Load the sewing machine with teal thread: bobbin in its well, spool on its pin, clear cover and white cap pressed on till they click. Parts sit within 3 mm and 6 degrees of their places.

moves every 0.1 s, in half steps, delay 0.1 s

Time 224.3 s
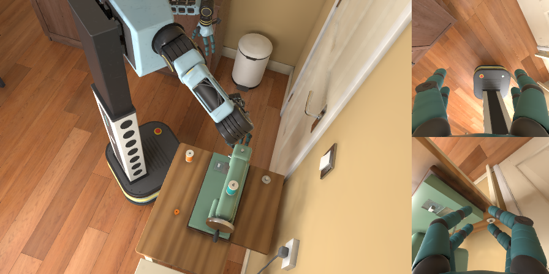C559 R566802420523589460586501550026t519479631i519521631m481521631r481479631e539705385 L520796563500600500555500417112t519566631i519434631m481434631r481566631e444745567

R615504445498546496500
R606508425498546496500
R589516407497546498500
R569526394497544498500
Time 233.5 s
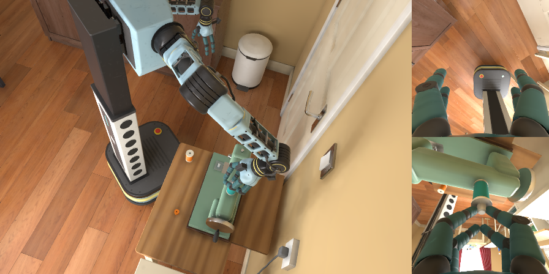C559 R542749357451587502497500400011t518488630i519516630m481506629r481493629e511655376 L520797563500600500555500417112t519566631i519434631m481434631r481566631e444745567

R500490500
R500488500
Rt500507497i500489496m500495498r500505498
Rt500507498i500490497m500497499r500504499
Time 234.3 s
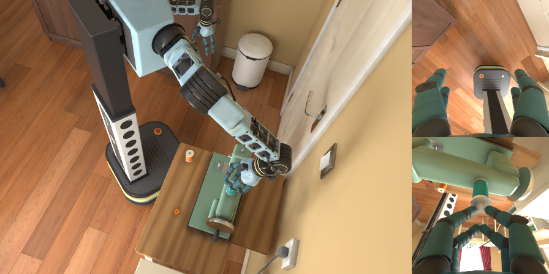C559 R542748356450587502497500400012t518488631i519515631m481506629r481492629e511654376 L520796563500600500555500417112t519566631i519434631m481434631r481566631e443745567

Rm500502501r500498501
Rt500504498i500495498m500500501r500500501
Rt500503499
Ri500496499
R497498501t500501500i500499500
R497494501t500499500i500501500m500502500r500498500
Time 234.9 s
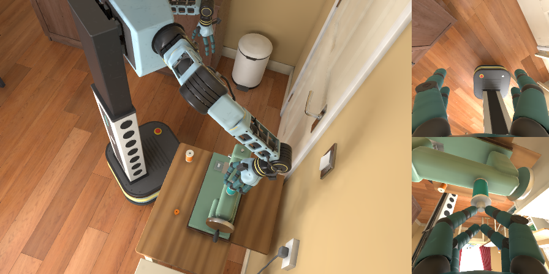C559 R542748356450587502497500400012t518487631i519516631m481507630r481491630e511654376 L520796563500600500555500417112t519566631i519434631m481434631r481566631e444745567

R497488501t500497500i500504500m500504500r500496500
R500478500t500495500i500506500m500506500r500494500
R507460500t500484500i500516500m500519501r500482501
R519442500t500474500i500526500m500530501r500471501
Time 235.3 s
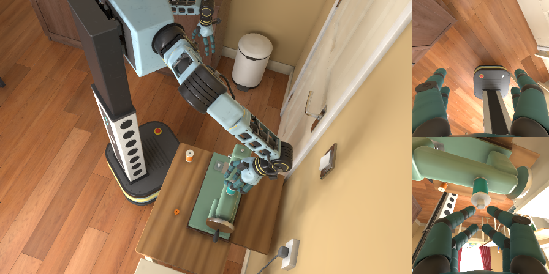C559 R542744356450587502497500400026t518480631i519522631m481514630r481484630e510653376 L520796563500600500555500417112t519566631i519434631m481434631r481566631e444745567

R538428500t500477500i500521500m500528501r500473501
R555424499
R565426498
R565432498t500498500
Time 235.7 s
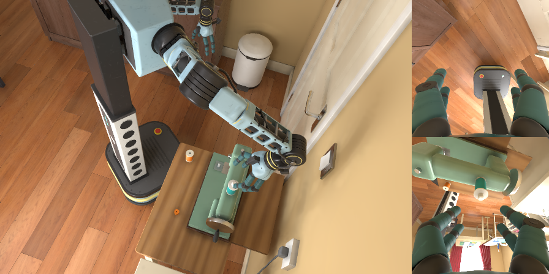C559 R551732356450587502497500400068t518458631i519542631m481541631r481459631e512652378 L520796563500600500555500417112t519566631i519434631m481434631r481566631e444745567

R553444498m500502500
R537458497
R520474498
hold
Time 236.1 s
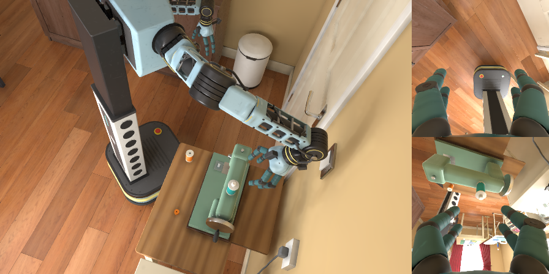C559 R559724356450587502497501400070t518457631i519543631m481542631r481458631e517653378 L520796563500600500555500417112t519566631i519434631m481434631r481566631e443745567

hold
hold
hold
hold
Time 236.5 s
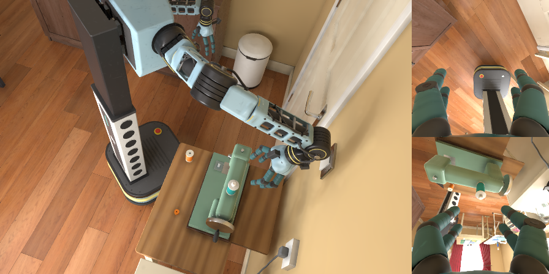C559 R559724356450587502497500400070t518457631i519543631m481543631r481458631e517654378 L520796563500600500555500417112t519566631i519434631m481434631r481566631e443745567

hold
hold
hold
hold
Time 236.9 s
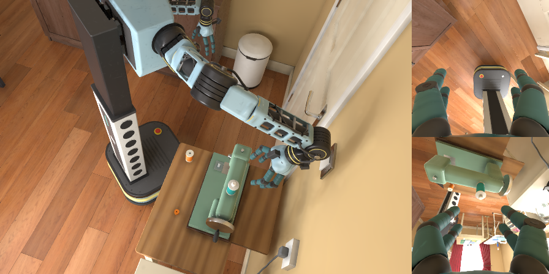C559 R559724356450587502497500400070t518457631i519543631m481543631r481458631e517654378 L520796563500600500555500417112t519566631i519434631m481434631r481566631e443745567

done
